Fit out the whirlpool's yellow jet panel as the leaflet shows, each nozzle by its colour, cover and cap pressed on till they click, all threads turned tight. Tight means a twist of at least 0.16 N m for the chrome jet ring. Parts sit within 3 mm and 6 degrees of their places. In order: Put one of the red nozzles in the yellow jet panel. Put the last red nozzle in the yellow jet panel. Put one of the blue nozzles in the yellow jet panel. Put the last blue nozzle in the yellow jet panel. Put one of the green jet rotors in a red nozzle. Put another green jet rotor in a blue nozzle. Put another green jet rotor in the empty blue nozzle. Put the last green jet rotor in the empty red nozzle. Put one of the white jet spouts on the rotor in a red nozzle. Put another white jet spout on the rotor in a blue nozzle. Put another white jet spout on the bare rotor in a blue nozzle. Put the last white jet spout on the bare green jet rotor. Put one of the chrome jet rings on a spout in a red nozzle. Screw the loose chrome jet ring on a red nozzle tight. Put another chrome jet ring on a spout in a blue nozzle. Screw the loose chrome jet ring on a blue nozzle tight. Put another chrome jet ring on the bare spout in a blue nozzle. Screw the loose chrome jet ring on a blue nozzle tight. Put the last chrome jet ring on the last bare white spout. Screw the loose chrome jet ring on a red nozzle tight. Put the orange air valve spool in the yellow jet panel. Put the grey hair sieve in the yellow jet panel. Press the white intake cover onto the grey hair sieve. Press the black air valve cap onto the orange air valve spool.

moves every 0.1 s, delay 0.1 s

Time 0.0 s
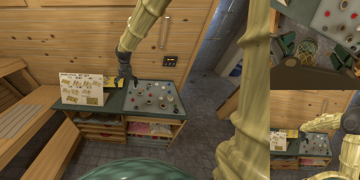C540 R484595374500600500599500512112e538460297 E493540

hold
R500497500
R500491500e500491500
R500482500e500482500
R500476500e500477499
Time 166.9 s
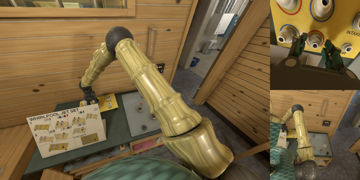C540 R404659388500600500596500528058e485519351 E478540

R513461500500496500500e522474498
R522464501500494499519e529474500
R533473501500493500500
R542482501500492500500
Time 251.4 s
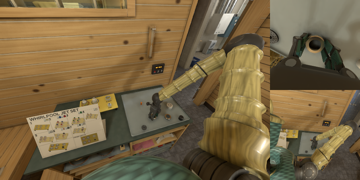C540 R543679371500600500576500564055e616526353 E478540

R498474499500496500500
R496464500500492499500e507478483
R490456503500485499500e506477482
R483454504500477499500e501477485
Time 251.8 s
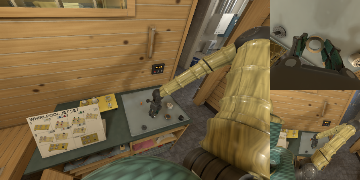C540 R541664371500600500568500573055e619518346 E478540

R473460507500471500500e491480494
R464469510500467500500e481487505
R455479512500466499500e470493516
R450488513500466500500e464498522
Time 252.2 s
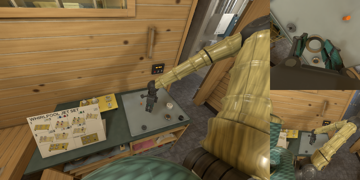C540 R529651375500600500534500594055e615512346 E478540

R448495514500466501500e461503525
R446497515500465501500e459507526
R446499515500466501500e459509524
R446500515500466501500e459511523
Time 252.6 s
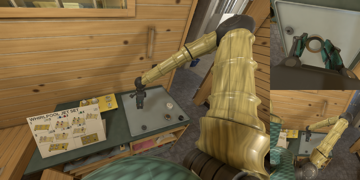C540 R503649381501600500477501597055e592513359 E478540

R446500515501466501500e461512521
R446499515501466501500e461514520
R446499515500467501500e461515518
R446499515500466501500e460515516
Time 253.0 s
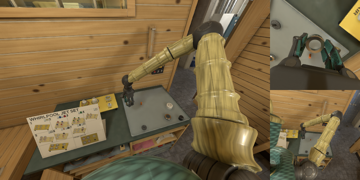C540 R480649388501600499432501574055e575519367 E478540

R446500515501466501500e461518515
R446500515501466501500e461519514
R446500516501466501500e460520513
R446500516501466501500e460520511
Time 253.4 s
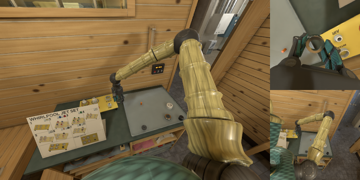C540 R457649394501600499405501531055e557527373 E478540

R447500515501466501500e460521509
R446499515501466501500e459522507
R446499516501466500500e458522505
R446500516501466500500e457525504
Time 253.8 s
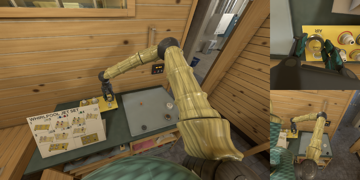C540 R434649400501600499402501480055e539537377 E478540

R446500516501466501500
R447501516501466501500
R448502515501466501500
R451504514501467501500e456528496
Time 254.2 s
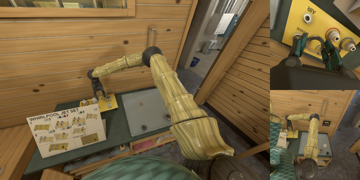C540 R413649405501600499420500440055e524545377 E478540

R458506513501470501500e462527495
R466508511502474501500e468522494
R477507508502481501500e477515495
R487505505501488500500e486512497
